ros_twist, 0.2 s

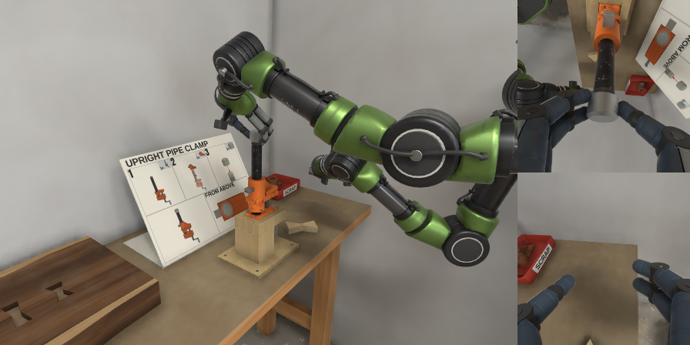R 473 -463 160, -27 -80 -53, -95 32 -1, 66, tips 0 -42 146, 12 41 147, -12 41 147. L 696 -239 342, -33 -52 -79, 85 -53 -1, 27, tips 0 22 144, 12 -22 146, -12 -21 146. Base. Camera 611 558 528, 9 -94 -33, -100 -10 1

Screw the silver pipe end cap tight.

right_twist: {linear: {x: 0.000, y: 0.000, z: 0.000}, angular: {x: 0.00, y: 0.00, z: 0.00}}
right_gripper: {position: 0.066}
right_thumb: {thumb_x: 0.000, thumb_y: 0.000, thumb_z: 0.000}
right_index: {index_x: 0.000, index_y: 0.000, index_z: 0.000}
right_middle: {middle_x: 0.000, middle_y: 0.000, middle_z: 0.000}
left_twist: {linear: {x: -0.006, y: 0.002, z: 0.000}, angular: {x: 0.00, y: -0.02, z: 0.45}}
left_gripper: {position: 0.026}
left_thumb: {thumb_x: 0.000, thumb_y: 0.064, thumb_z: 0.016}
left_index: {index_x: 0.000, index_y: -0.058, index_z: 0.013}
left_middle: {middle_x: 0.000, middle_y: -0.066, middle_z: 0.018}
cmd_vel: {linear: {x: 0.000, y: 0.000}, angular: {z: 0.00}}
